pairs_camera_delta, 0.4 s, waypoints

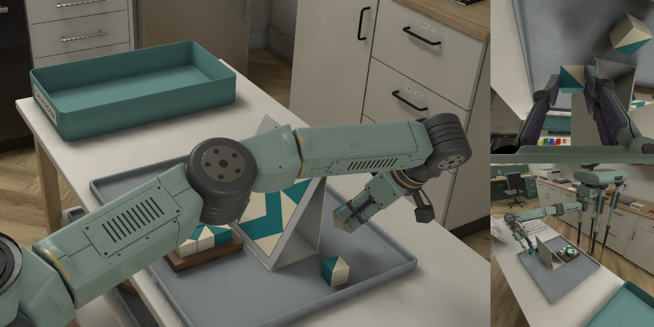R 201 89 1247, -42 50 76, -70 36 -62, 34. Base. Camera 828, 4 -84 -53

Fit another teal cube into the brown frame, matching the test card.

position x=+4 y=+11 z=-63 rotation rx=-13.4 ry=+0.4 rz=-19.6 grip=-34
